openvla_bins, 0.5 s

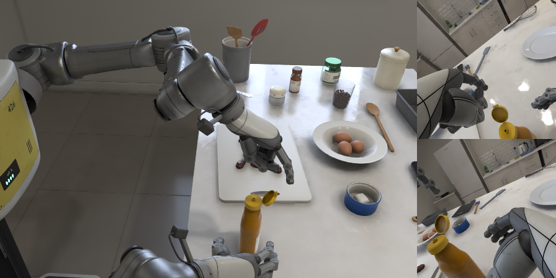R 75 223 806, 22 -13 97, 97 16 -19, 87, tips 10 -1 134, 25 103 136, 6 103 135, -11 103 131. L 99 72 793, -1 80 60, -100 -4 3, 0, tips 27 -85 102, 31 -118 131, 6 -43 71, -11 -41 64. Camera 1683, 1 -80 -59

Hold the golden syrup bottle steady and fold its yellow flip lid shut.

133 124 144 128 128 128 197 129 132 128 128 125 128 128 123 128 128 123 128 128 129 129 128 128 128 0 128 128 128 128 128 128 128 128 128 128 128 128
